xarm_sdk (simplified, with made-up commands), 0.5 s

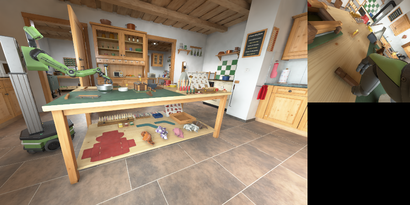R 659 -488 817, -11 -23 -97, 91 -42 0, 45, tips 15 16 124, 24 77 125, 7 77 125, -10 40 66. Base. Camera 24 -1906 988, 71 64 -27, 67 -74 2
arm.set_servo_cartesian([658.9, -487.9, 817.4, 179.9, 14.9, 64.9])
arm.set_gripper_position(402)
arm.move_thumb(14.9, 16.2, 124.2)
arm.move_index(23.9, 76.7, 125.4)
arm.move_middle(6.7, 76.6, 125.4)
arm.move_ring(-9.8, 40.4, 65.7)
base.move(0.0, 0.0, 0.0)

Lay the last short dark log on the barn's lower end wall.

arm.set_servo_cartesian([659.5, -490.0, 779.7, 180.0, 14.4, 64.9])
arm.set_gripper_position(294)
arm.move_thumb(15.0, 22.8, 123.8)
arm.move_index(23.9, 71.4, 124.9)
arm.move_middle(6.6, 70.8, 124.9)
arm.move_ring(-9.8, 40.1, 65.5)
